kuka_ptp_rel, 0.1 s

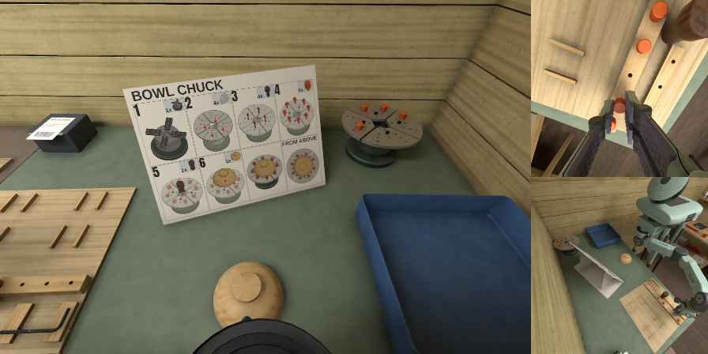R joints -102 103 86 58 81 100 111, 429 613 920, 0 -1 -100, -93 -36 0, 15. Torso joints 598. Base. Head -2 45. Camera 237 -3 1330, 71 -2 -71, -3 -100 0

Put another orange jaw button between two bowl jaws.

PTP_REL {A1 -0.87, A2 0.91, A3 -0.93, A4 3.21, A5 -1.08, A6 0.62, A7 -2.67}
GRIP(7.5)
